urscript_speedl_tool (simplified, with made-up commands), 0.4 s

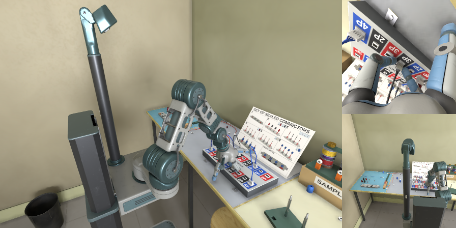R 298 670 791, 43 89 17, -32 -2 95, 25, tips 0 -22 158, 122 0 140, 0 22 158, -123 0 139. Base. Camera 731, -2 40 92, 100 5 0

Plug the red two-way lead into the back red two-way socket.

speedl(in_tool([0.000, -0.002, -0.030, 0.02, 0.19, 0.00]), a=5)
rq_move(216)
set_thumb([0.000, 0.000, 0.000])
set_index([0.000, 0.000, 0.000])
set_middle([0.000, -0.004, 0.000])
set_ring([0.000, 0.000, 0.000])
set_base([0.000, 0.000, 0.000])
